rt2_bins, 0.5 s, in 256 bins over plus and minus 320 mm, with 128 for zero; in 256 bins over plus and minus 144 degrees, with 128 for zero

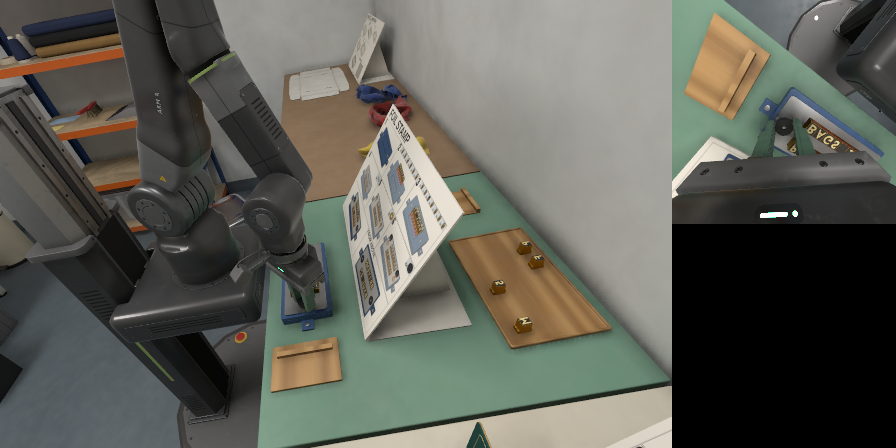R 278 -155 42, 0 0 -100, -64 77 0, 25. Base. Camera 370 -568 541, -1 78 -62, 98 -10 -14

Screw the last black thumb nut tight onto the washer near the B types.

0 128 128 128 128 128 87 255 128 128 128
